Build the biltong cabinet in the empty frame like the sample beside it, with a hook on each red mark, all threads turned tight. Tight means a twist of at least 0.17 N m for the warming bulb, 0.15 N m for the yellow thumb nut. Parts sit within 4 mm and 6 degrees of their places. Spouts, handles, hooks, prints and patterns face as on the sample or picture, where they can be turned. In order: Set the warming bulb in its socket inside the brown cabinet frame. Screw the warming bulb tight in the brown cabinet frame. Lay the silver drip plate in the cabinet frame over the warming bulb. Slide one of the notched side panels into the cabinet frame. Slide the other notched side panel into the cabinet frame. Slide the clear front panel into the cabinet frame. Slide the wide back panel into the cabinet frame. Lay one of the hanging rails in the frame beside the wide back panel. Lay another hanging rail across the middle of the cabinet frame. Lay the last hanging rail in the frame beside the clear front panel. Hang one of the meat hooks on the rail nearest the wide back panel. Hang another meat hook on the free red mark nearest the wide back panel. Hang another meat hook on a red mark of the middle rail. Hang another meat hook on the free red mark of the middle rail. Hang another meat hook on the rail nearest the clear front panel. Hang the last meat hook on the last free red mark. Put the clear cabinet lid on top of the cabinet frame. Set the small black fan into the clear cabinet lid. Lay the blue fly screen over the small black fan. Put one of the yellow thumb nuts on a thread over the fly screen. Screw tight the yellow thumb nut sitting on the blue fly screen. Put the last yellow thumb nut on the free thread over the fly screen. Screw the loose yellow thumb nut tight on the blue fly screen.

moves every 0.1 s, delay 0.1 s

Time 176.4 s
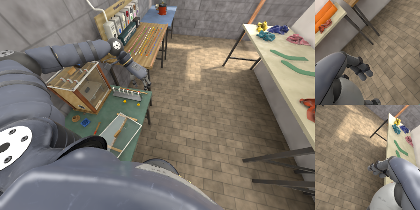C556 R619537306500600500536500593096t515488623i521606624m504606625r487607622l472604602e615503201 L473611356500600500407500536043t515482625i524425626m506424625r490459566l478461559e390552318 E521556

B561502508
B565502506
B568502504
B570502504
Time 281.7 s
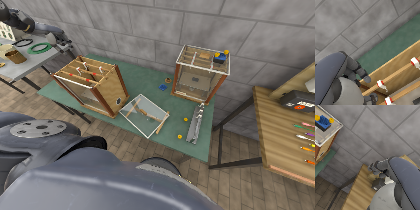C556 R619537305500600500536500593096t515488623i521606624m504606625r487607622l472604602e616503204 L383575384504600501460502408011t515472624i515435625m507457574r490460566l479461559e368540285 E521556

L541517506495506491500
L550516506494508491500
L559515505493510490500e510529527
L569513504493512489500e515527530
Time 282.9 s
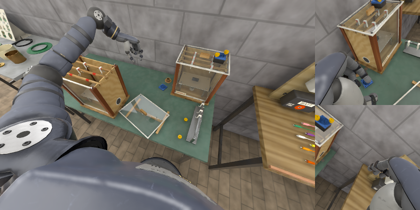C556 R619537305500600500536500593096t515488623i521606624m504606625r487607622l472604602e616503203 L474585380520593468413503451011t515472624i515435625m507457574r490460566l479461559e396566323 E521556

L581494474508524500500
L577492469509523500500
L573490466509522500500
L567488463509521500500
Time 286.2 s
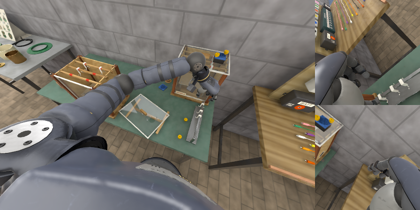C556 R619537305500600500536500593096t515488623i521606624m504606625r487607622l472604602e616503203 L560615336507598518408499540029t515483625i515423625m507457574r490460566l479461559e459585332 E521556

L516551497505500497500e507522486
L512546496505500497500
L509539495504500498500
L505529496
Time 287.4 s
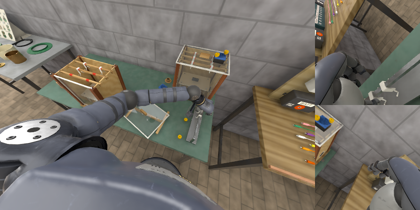C556 R619537305500600500536500593096t515488623i521606624m504606625r487607622l472604602e616503203 L567647333512595528408500540024t515480625i515426626m507457574r490460566l479461559e462599324 E521556

L497514493t500493500i500505500
L498512497t500494500i500505500
L500509501500501500500t500494500i500505500
L501505501t500494500i500505500
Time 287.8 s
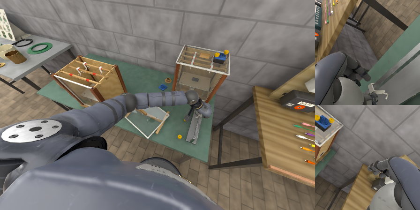C556 R619537305500600500536500593096t515488623i521606624m504606625r487607622l472604602e616503203 L566652331512595528408500540012t515471625i515432626m507457574r490460566l479461559e461602322 E521556

Lt500494500i500505500
Lt500499499i500506500
Li500506500
L500500500i500506500
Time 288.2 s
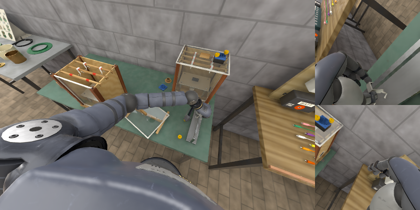C556 R619537305500600500536500593096t515488623i521606624m504606625r487607622l472604602e616503203 L566653331512595528409500541007t515469625i515438626m507457574r490460566l479461559e461602321 E521556

Lt501494499i501503499
Lt501489498i501506498m500500498r500500499l500500499
Lt502484496i502510496m500500497r500500497l501500497
Lt501486496m500500497
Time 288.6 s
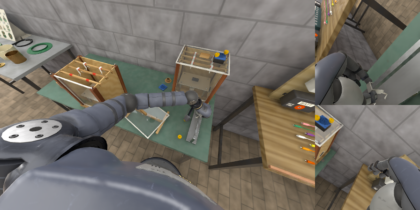C556 R619537305500600500536500593096t515488623i521606624m504606625r487607622l472604602e616503203 L566653331512595528409500541005t515468625i516439626m507457573r490460565l479461559e461602321 E521556

Li502511496m500500497r500500497l501499497
Lm500500497r500500497l501500497
Lm500500497l500500498
L500498500m500500497r500500497l500500498
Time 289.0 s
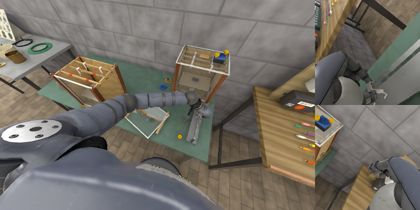C556 R619537305500600500536500593096t515488623i521606624m504606625r487607622l472604602e616503203 L566653331512595528409500541004t515467625i516439625m507456569r490460561l479461555e461602321 E521556

L500491500
L500482500m500500497r500499497l500499498
L500474499
L500468500t502488496m500500497l500499498
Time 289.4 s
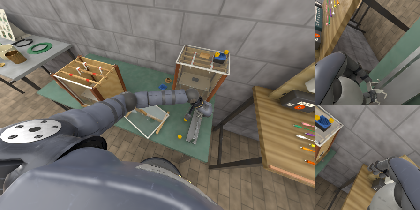C556 R619537305500600500536500593096t515488623i521606624m504606625r487607622l472604602e616503203 L566648331512595528409500541004t515467624i516439625m507456566r491460558l479460553e461601322 E521556

L499461500m500499498r499499499
L498456499
L496451498
L494448496m500499499r500499499l500499499
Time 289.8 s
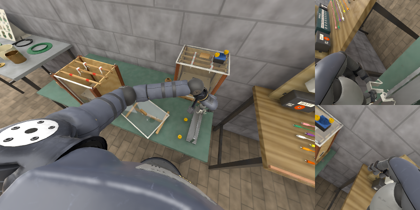C556 R619537305500600500536500593096t515488623i521606624m504606625r487607622l472604602e616503203 L566631331513595528409500541005t515466624i516439625m507455564r490459557l478459551e461595326 E521556

L491446495
L488447493
L485448491
L482449489
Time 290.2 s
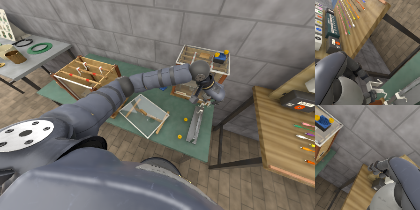C556 R619537305500600500536500593096t515488623i521606624m504606625r487607622l472604602e616503203 L561608328513595528409500541005t515466624i516439625m507455563r490458556l478458551e460586332 E521556

L478451487e492475511
L475453485
L473455484
L471458482
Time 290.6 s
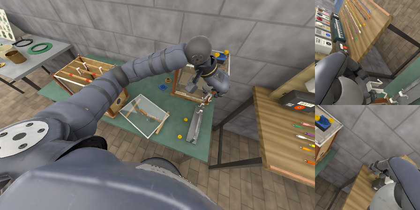C556 R619537305500600500536500593096t515488623i521606624m504606625r487607622l472604602e616503203 L552587322513595528409500541005t515466624i516439625m507455563r490458556l478458551e457576336 E521556

L468460481
L466462480
L464464479
L462466478
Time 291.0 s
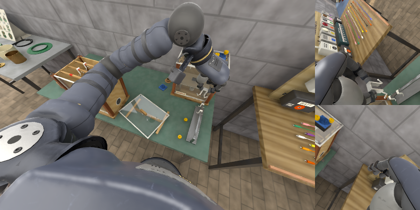C556 R619537305500600500536500593096t515488623i521606624m504606625r487607622l472604602e616503203 L538570314513595528409500541005t515466624i516439625m507455563r490458556l478458551e451568339 E521556

L461468479
L460469480
L457470483
L455471485500499501500
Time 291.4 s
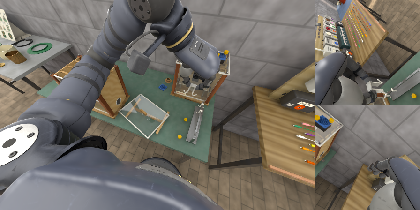C556 R619537305500600500536500593096t515488623i521606624m504606625r487607622l472604602e616503203 L521556305513595528409500541005t515466624i516439625m507455563r490458556l478458551e445559341 E521556

L453474489500497500500
L451478493499494500500
L448485500499490501500e450485490
L448492508499487501500e434490482
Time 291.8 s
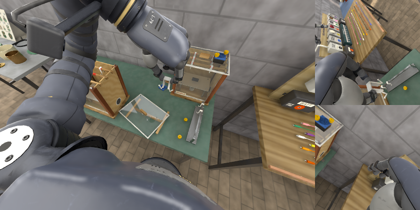C556 R619537305500600500536500593096t515488623i521606624m504606625r487607622l472604602e616503203 L500546301511595529406500535005t515466624i516439625m507455563r490458556l478458551e432551340 E521556

L449500516499485500500
L451506523499484500500
L454508528500483501500
L456510530500481501500
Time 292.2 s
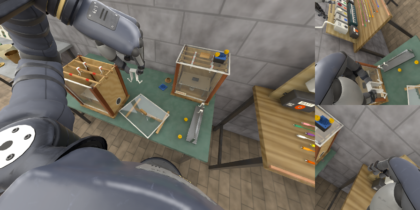C556 R619536305500600500536500593096t515488623i521606624m504606625r487607622l472604602e616503203 L478546309505595530401501513005t515466624i516439625m507455563r490458556l478458551e404551330 E521556

L459509530500481501500
L461508530500481501500
L465507529500482500500e465502456
L468507527500483500500e477507467
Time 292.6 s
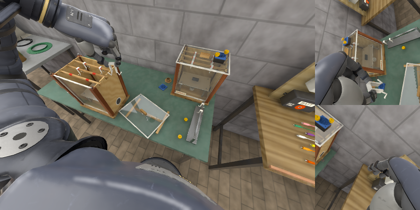C556 R619537305500600500536500593096t515488623i521606624m504606625r487607622l472604602e616503203 L460549322495595530401500484005t515466624i516439625m507455563r490458556l478458551e382555311 E521556

L469508527500483501500e490516483
L469508530500482501500
L468508532500482500500e498520492
L466508532501481500500t502489497i501512496r500499500e497517490
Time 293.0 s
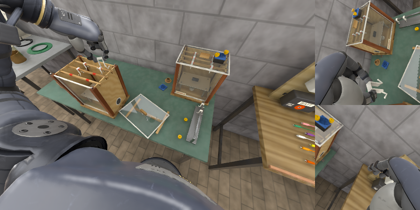C556 R619537305500600500536500593096t515488623i521606624m504606625r487607622l472604602e616503203 L446553335488595527408500460005t515466624i516439625m507455563r490458556l478458551e376561302 E521556

L465509532501480500500e496511488
L465510534500480500500
L465512535500481501500e498509492
L464515536500481501500e498509492
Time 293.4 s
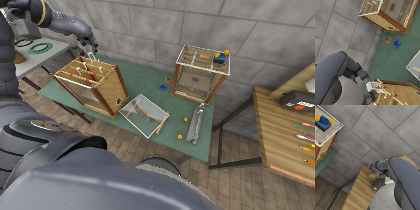C556 R619537305500600500536500593096t515488623i521606624m504606625r487607622l472604602e616503204 L431557349481595523423500436005t516467624i515439625m507455563r490457556l478458551e375568298 E521556

L464519536500481500500e500512494
L465524535500481500500e503517497
L468531532501483500500e504522494
L473538529501485500500e505526492
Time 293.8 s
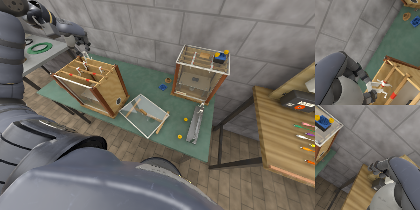C556 R619537305500600500536500593096t515488623i521606624m504606625r487607622l472604602e616503203 L415565364475595516444499417005t516467624i515439625m507455563r490457556l478458551e375572295 E521556

L479541522500487500500
L487540515500489500500
L494535508500492501500
L498525503501495501500
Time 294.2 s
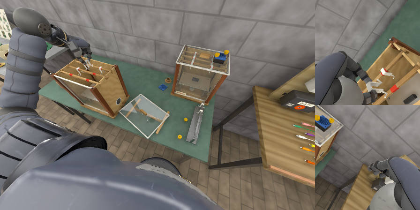C556 R619537305500600500536500593096t515488623i521606624m504606625r487607622l472604602e616503203 L407582372472595512460499409005t516467624i515439625m507455563r490457556l478458551e377582292 E521556

L500515500
L500506500500499499500
hold
L501500500500500500500
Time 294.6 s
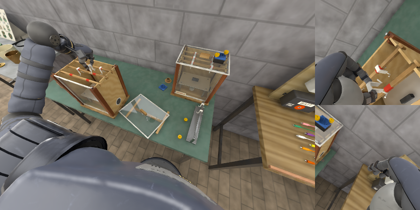C556 R619537305500600500536500593096t515488623i521606624m504606625r487607622l472604602e616503203 L407587372472595511463500407005t516467624i515439625m507455563r490457556l478458551e378587290 E521556

L501500500
L500501499501501500500
L500503499502502500500
L501505499502503501500
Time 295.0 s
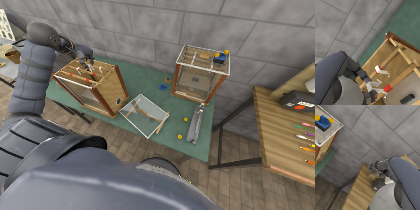C556 R619537305500600500536500593096t515488623i521606624m504606625r487607622l472604602e616503203 L407588372472595512462501408005t516467624i515439625m507455563r490457556l478458551e378588289 E521556

L501505499
L500505500
L500505500
L500506500
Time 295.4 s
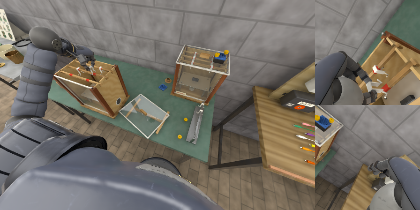C556 R619537305500600500536500593096t515488623i521606624m504606625r487607622l472604602e616503203 L407590372471595514460502408005t516467624i515439625m507455563r490457556l478458551e379590288 E521556

L500506500
L500506500
L500505500
L500505500
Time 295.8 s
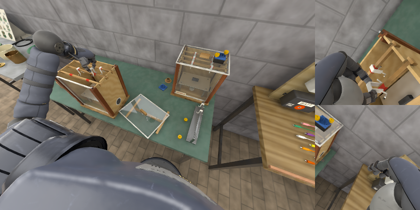C556 R619537305500600500536500593096t515488623i521606624m504606625r487607622l472604602e616503203 L407593372471595514460501408005t516467624i515439625m507455563r490457556l478458551e379592287 E521556

L500506499t500488497i502512496
L500506499
L500505500
L500505500
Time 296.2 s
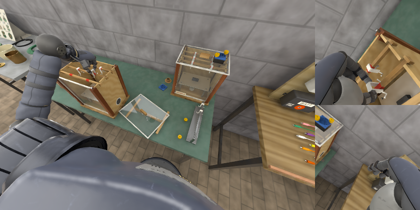C556 R619537305500600500536500593096t515488623i521606624m504606625r487607622l472604602e616503203 L407595372471595514460502408005t515467625i515439625m507455563r490457556l478458551e380593286 E521556

L500506500
L500506500
L500506500
L500506500
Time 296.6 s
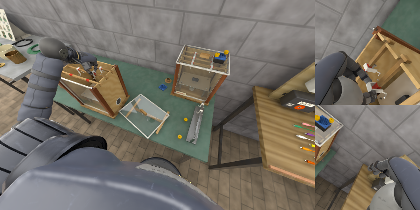C556 R619537305500600500536500593096t515488623i521606624m504606625r487607622l472604602e616503203 L407598372471595514460501408005t515467625i516439625m507455563r490457556l478458551e380595285 E521556

L500505500
L500505500
L500506500
L500505500
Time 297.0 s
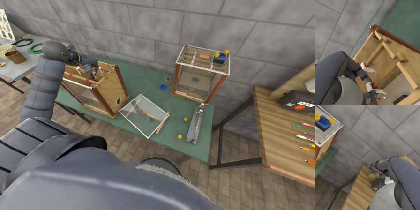C556 R619537305500600500536500593096t515488623i521606624m504606625r487607622l472604602e616503203 L407600372471595514460502408005t515467625i516439625m507455563r490457556l478458551e381596284 E521556

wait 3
L500501500t501494498i501506498
L500500500t501500500i500500501
Lt500502500i500499500
L500499500t500503500i500498500
Lt500504500i500497499
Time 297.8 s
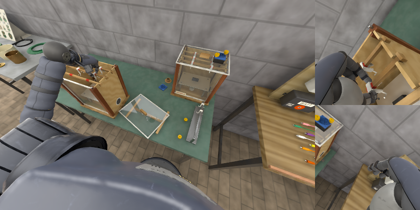C556 R619537305500600500536500593096t515488623i521606624m504606625r487607622l472604602e616503203 L407600372471595514460501408008t514469625i515438626m507455563r490457556l478458551e381596283 E521556

Li500497500
Lt500503500i499499500m500500502r500501502l500501501
Lt501501500m500502507r500501504l501502505
L500499500t501503500i500497500m499500506l500502504
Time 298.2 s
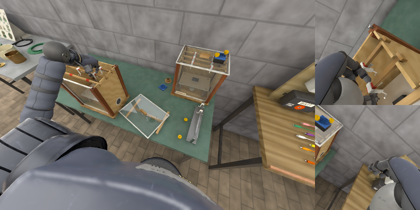C556 R619537305500600500536500593096t515488623i521606624m504606625r487607622l472604602e616503203 L407600372471595514460501408013t514472625i515435625m507455564r490458557l478459551e381596283 E521556

L500492500t501511500i500488500m499501506r500502506l500500505
L501483500500501500500m499499504r500501505l500501504
L508480498500502500500m500500502r500501505l501501504
L518482496500503499500m500500502r500500502
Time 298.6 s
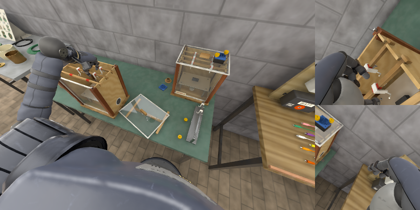C556 R619537305500600500536500593096t515488623i521606624m504606625r487607622l472604602e616503203 L407596372471595515459502409027t515482625i515424626m506456571r490460564l478461557e380594285 E521556

L530488494500505499500m500500502r500500502
L541494493499507498500m500501503l500500501
L548498492499509498500
L552501491499511498500
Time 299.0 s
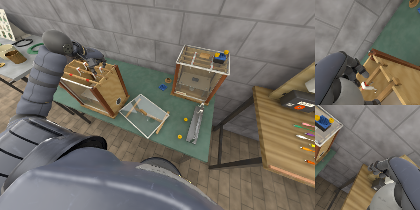C556 R619537305500600500536500593096t515488623i521606624m504606625r487607622l472604602e616503203 L422591369474595516452502413029t515484625i515423625m506456574r490460566l479461559e380590290 E521556

L553503490498512498500
L554504490498513497500
L554507490498514497500e517507521
L553510491498515497500e523513521
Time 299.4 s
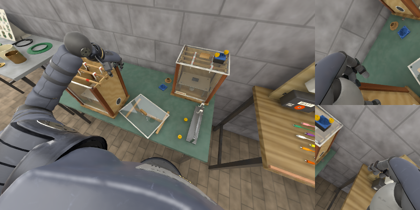C556 R619537305500600500536500593096t515488623i521606624m504606625r487607622l472604602e616503203 L445593365480596518437501423029t515484625i515423625m506457574r490460566l478461560e383587298 E521556

L552513491498515497500e525516519
L552515491498516497500e527517517
L551517491497516497500
L550519491497516497500
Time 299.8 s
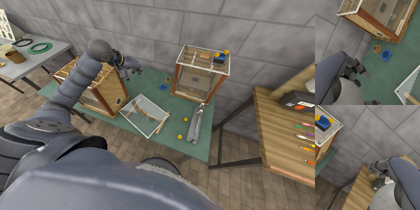C556 R619537305500600500536500593096t515488623i521606624m504606625r487607622l472604602e616503203 L468599361487597518420501439029t515484625i515423625m506457574r490460566l478461560e393593307 E521556

L548522491497517498500
L547524491497517498500
L547525491497517498500
L547526491497517498500
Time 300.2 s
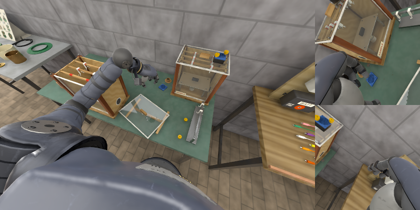C556 R619537305500600500536500593096t515488623i521606624m504606625r487607622l472604602e616503203 L489609357494599516408501461029t515484625i515423625m506457574r490460566l478461560e406600312 E521556

L547526492497517498500
L548525493497517499500
L549523494497517499500
L549522494496516499500
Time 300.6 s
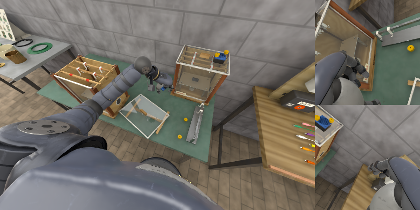C556 R619537305500600500536500593096t515488623i521606624m504606625r487607622l472604602e616503203 L510620353499599512401500486029t515484625i515423625m506457574r490460566l478461560e420606315 E521556

L550521495496515499500e544506506
L550520496497515500500
L551518496498515500500
L551517496498514500500
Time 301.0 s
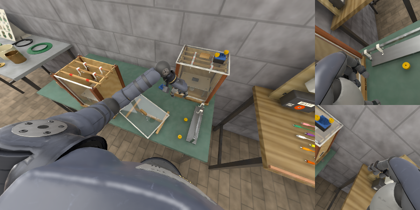C556 R619537305500600500536500593096t515488623i521606624m504606625r487607622l472604602e616503203 L532629351501600506400500509029t515484625i515423625m506457574r490460566l478461560e439607318 E521556

L552517497498513500500
L552516497498512500500
L552516497498511500500
L550517496498510500500
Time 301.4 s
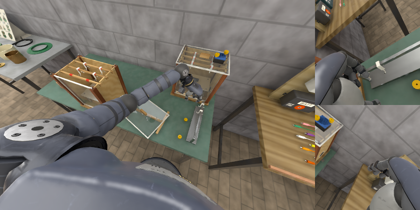C556 R619537305500600500536500593096t515488623i521606624m504606625r487607622l472604602e616503203 L554636349501600502404500528029t515484625i515423625m506457574r490460566l478461560e461603320 E521556

L544518495498509500500e547476497
L535518494499507500500e538475499
L521515495500504500500e523482499
L510512496e511491499
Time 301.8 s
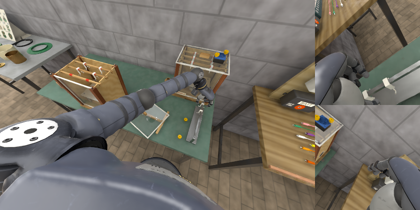C556 R619537305500600500536500593096t515488623i521606624m504606625r487607622l472604602e616503203 L572644347500600500408500540029t515484625i515423625m506457574r490460566l478461560e482593319 E521556

L503507498
hold
hold
hold
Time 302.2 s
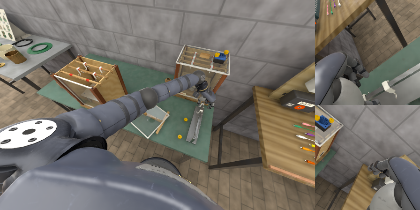C556 R619537305500600500536500593096t515488623i521606624m504606625r487607622l472604602e616503203 L573647346500600500408500540029t515484625i515423625m506457574r490460566l478461560e485591319 E521556

L497504496500501500500t500494500i500505500e494503502
L495509491e490505503
L494512489500501500500t500494500i500505500e488506503
L494512489t500495500i500506500e489505503
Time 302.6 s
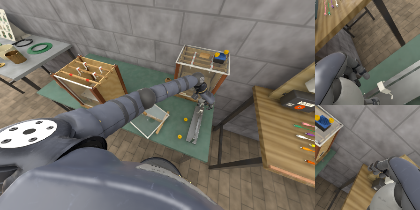C556 R619537305500600500536500593096t515488623i521606624m504606625r487607622l472604602e616503203 L572649343500600500409500541022t515479625i515427626m506457574r490460566l478461560e483592320 E521556

L496512492t500495500e492502503
L499509497t500495500i500506500
L500505500t500495500i500506500
Lt500494500i500506500
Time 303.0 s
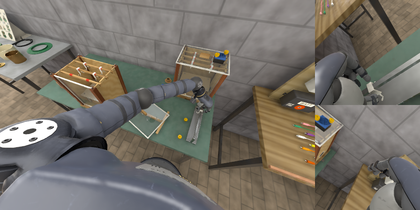C556 R619537305500600500536500593096t515488623i521606624m504606625r487607622l472604602e616503203 L571654341500600500409500542014t515473625i515433626m506457574r490460566l478461560e480593321 E521556

Lt499495500i500506500
Lt499494500i500506500
Lt500494500i501506500
Lt501496499i501504499
